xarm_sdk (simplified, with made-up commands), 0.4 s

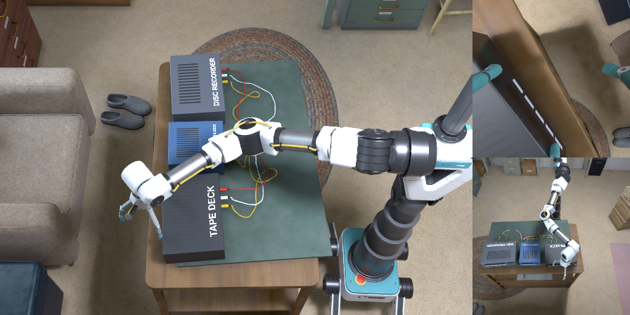R 66 -887 88, 1 -1 -100, -81 -58 0, 158, tips 0 -85 200, 75 44 200, -71 48 200. Base. Camera 800 -596 1785, -50 0 -86, -4 100 2
arm.set_servo_cartesian([66.3, -886.6, 88.0, -179.9, -0.6, -54.3])
arm.set_gripper_position(769)
arm.move_thumb(0.0, -84.5, 200.5)
arm.move_index(75.0, 43.7, 200.0)
arm.move_middle(-70.8, 47.7, 200.0)
base.move(0.0, 0.0, 0.0)

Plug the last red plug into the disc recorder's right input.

arm.set_servo_cartesian([64.5, -884.1, 92.8, -180.1, -1.1, -54.4])
arm.set_gripper_position(665)
arm.move_thumb(0.0, -77.9, 201.5)
arm.move_index(63.9, 36.3, 202.4)
arm.move_middle(-63.3, 36.0, 201.8)
base.move(-0.1, 1.0, 0.0)
